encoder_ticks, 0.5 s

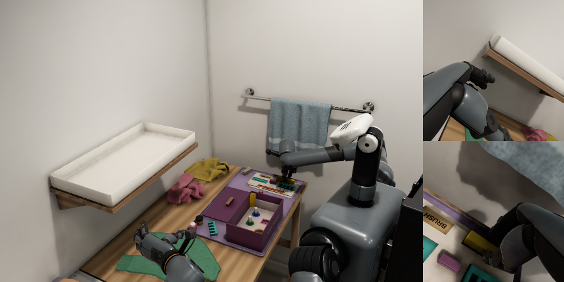R joints 39 83 -54 101 53 -82 114, 565 -495 38, 4 10 -99, 19 -98 -9, 15, tips 17 31 123, 25 62 125, 6 62 124, -13 41 60. L joints -28 48 46 124 -83 43 -133, 458 359 311, 57 -77 -28, -81 -57 -10, 96, tips 17 13 122, 29 -106 123, 6 -107 125, -18 -107 121. Torso joints 558. Base. Camera -204 837 974, 62 -65 -43, -74 -67 -4
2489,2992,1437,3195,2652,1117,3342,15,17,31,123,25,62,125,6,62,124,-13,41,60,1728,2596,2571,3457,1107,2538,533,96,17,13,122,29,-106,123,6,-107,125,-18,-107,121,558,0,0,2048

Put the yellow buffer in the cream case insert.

2501,2959,1399,3205,2552,1055,3380,0,18,36,123,25,60,124,6,60,123,-13,41,60,1728,2596,2571,3457,1107,2538,533,96,17,13,122,29,-106,124,6,-107,125,-18,-107,121,558,0,0,2048
